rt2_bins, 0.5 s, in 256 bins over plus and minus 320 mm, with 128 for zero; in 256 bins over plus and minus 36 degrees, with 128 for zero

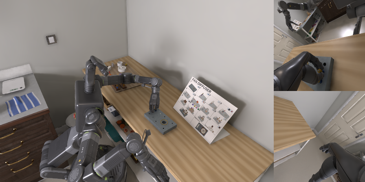R 301 -603 182, 0 0 -100, 70 -72 0, 96, tips 15 -12 123, 21 106 124, 4 106 125, -13 107 122, -28 104 102. L 500 -32 54, 2 -6 -100, 50 87 -5, 8, tips 14 -32 124, 24 -52 125, 6 -59 125, -10 -43 56, -22 -42 51. Base. Camera 90 -1040 1033, 22 78 -59, 96 -28 -1

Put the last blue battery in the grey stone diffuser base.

0 128 128 128 128 128 128 0 128 128 128 128 128 128 128 128 128 128 128 128 128 128 128 128 129 135 137 131 128 152 128 133 128 128 120 128 128 122 128 128 129 130 128 129 130 128 128 128
